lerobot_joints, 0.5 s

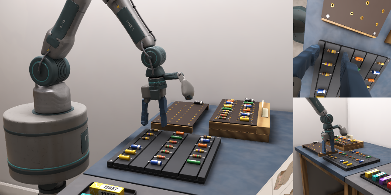R joints 23 25 120 0 27 90, 484 -189 37, 12 -5 -99, 91 -39 13, 61. Torso joints 161. Camera 392 -1283 394, 3 97 -23, 100 -3 -1
{"j1.pos": 22.6, "j2.pos": 25.1, "j3.pos": 119.7, "j4.pos": 0.3, "j5.pos": 27.4, "j6.pos": 89.9, "grip.pos": 68, "t1.pos": 161.0}

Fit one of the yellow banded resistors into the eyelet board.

{"j1.pos": 22.6, "j2.pos": 27.7, "j3.pos": 120.3, "j4.pos": 0.3, "j5.pos": 24.2, "j6.pos": 90.0, "grip.pos": 68, "t1.pos": 161.0}
